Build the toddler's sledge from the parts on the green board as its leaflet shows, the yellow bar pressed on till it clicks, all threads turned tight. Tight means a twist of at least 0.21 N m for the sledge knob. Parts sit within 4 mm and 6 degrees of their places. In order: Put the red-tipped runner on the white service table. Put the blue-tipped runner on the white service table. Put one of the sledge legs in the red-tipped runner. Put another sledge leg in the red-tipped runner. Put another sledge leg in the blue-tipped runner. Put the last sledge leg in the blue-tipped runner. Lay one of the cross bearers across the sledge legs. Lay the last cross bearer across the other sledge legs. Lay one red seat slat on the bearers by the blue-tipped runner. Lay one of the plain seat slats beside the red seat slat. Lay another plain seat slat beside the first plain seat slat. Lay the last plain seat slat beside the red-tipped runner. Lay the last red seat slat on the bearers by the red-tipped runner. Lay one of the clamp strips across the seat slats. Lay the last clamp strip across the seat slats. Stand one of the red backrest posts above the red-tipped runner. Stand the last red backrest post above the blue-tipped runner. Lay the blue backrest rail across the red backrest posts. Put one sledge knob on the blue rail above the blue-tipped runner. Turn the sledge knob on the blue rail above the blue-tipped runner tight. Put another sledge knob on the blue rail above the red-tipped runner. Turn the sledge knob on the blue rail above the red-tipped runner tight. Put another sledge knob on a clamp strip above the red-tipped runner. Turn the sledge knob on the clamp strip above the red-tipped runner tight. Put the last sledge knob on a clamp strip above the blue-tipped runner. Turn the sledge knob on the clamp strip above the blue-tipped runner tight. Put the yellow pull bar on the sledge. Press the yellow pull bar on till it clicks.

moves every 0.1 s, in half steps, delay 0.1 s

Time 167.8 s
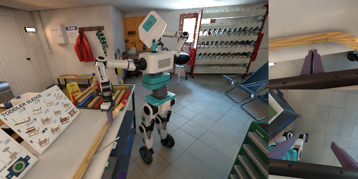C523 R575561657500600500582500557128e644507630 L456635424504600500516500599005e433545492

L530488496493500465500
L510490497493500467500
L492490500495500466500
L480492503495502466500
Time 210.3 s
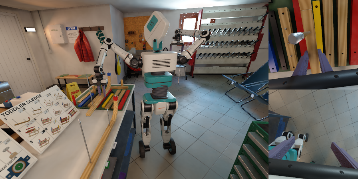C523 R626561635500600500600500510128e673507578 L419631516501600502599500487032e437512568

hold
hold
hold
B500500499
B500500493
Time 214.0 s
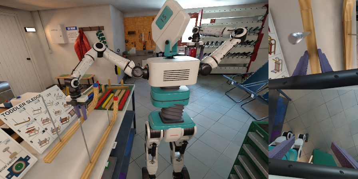C523 R635561540500600500600500506128e680507482 L405626422502600503599499484032e438519477

L438570472e461580474
L456572480e470574477
L473556488
L484538493
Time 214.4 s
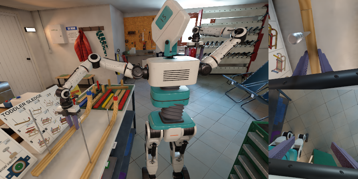C523 R635561540500600500600500506128e680507482 L393641416502600502599499484032e429537471

L491528497
L496524499
L499514499
L500502500
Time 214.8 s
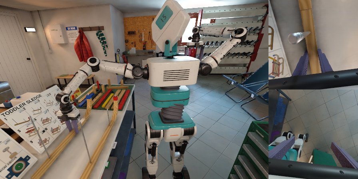C523 R635561540500600500600500506128e680507482 L391648415501600502599499484032e428542468

hold
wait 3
L500496503
hold
hold
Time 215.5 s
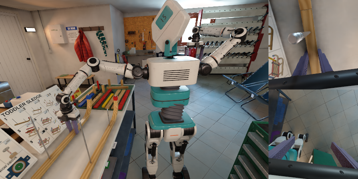C523 R635561540500600500600500506128e680507482 L391648415501600502599500484032e428542468

hold
L501500499
L501504499
L501506501
L500504503
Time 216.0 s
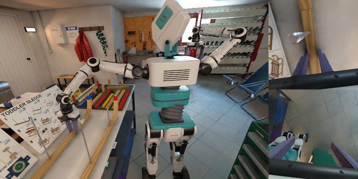C523 R635561540500600500600500506128e680507482 L391649415500600501599500484032e428543468

hold
hold
hold
L500498500
hold
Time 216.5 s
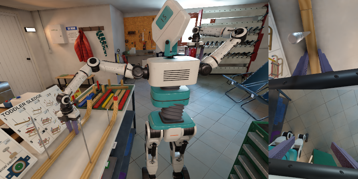C523 R635561540500600500600500506128e680507482 L391649415500600501599500484032e428543468

hold
hold
L500496500
hold
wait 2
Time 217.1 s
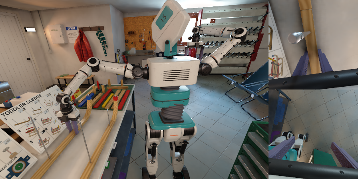C523 R635561540500600500600500506128e680507482 L391649415500600501599500484032e428543468

hold
L501500501500500500510
L501500501500500500508
hold
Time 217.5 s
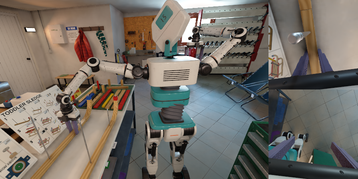C523 R635561540500600500600500506128e680507482 L391649415500600501599500484032e428543468

hold
hold
hold
L500498500
L500476503501500499500
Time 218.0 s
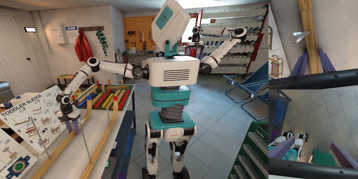C523 R635561540500600500600500506128e680507482 L391648415500600501599500484040e428543468

L500450503
L500438500
L500440500
L500464500
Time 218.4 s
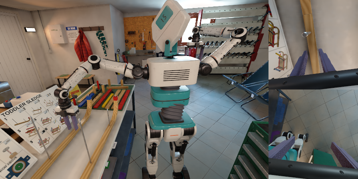C523 R635561540500600500600500506128e680507482 L391636415501600501599500484040e429537471

L500488500
hold
hold
hold
